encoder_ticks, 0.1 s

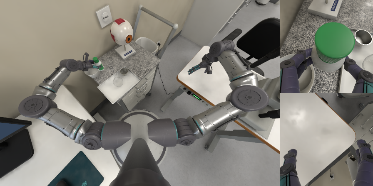R joints 150 53 29 80 -58 -89 -82, 339 -359 159, 0 0 -100, 0 100 0, 83, tips 0 -50 96, 8 49 97, -8 49 97. L joints 129 62 47 90 -52 -40 61, 445 259 128, 57 -44 -69, -62 -78 -1, 38, tips 0 27 96, 8 -23 97, -8 -22 97. Torso joints 178. Camera 36 -2 631, 36 -2 -93, -4 -100 0
3752,2655,2379,2957,1385,1032,1119,83,0,-50,96,8,49,97,-8,49,97,3517,2754,2581,3069,1452,1593,2741,38,0,27,96,8,-23,97,-8,-22,97,178

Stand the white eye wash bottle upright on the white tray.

3752,2655,2379,2957,1385,1032,1120,83,0,-50,96,8,49,97,-8,49,97,3586,2865,2551,3218,1418,1559,2709,23,0,12,93,8,-11,95,-8,-10,95,178
